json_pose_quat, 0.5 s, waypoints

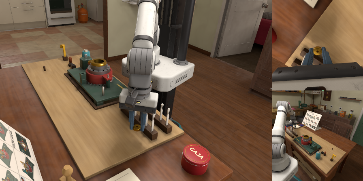R 587 381 71, 0 0 -100, 49 -87 0, 24. Camera 1035 734 527, -67 -55 -49, -65 75 5
{"arm": {"position": [0.587, 0.381, 0.071], "rotation": [0.002, -0.967, -0.254, 0.001], "gripper": 0.024}}

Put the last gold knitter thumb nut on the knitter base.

{"arm": {"position": [0.537, 0.281, 0.134], "rotation": [0.001, -0.759, -0.652, 0.001], "gripper": 0.001}}
